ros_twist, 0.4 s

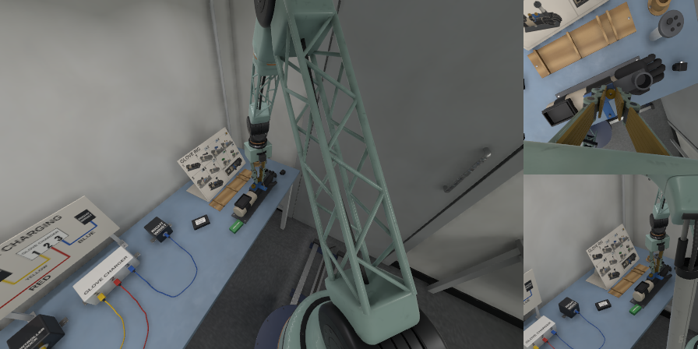R 756 29 142, 0 0 -100, 21 -98 0, 23. Base. Head -14 44. Camera 60 189 857, 70 -18 -69, -25 -97 0

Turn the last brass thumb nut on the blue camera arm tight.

twist: {linear: {x: 0.000, y: -0.001, z: 0.000}, angular: {x: 0.00, y: 0.00, z: 0.79}}
gripper: {position: 0.034}
cmd_vel: {linear: {x: 0.000, y: 0.000}, angular: {z: 0.000}}
head: {pan: 0.00, tilt: 0.00}
